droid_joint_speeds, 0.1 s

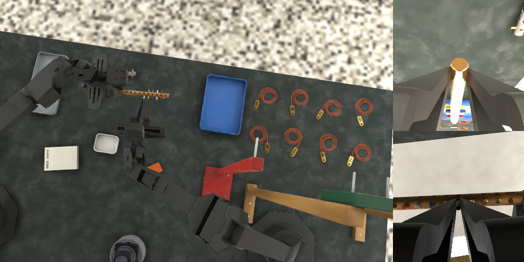R joints 67 44 81 -98 66 128, 455 -7 107, 99 3 -13, -2 100 6, 4. L joints 38 37 59 19 69 -56, 481 63 117, 3 -41 -91, 100 2 2, 13. Camera 247 -185 965, 16 1 -99, 9 -100 0

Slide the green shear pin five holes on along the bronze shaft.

[-0.04, 0.02, -0.04, -0.02, -0.03, -0.01, 0.95, 0.00, 0.00, 0.00, 0.00, 0.00, 0.00, 0.87]
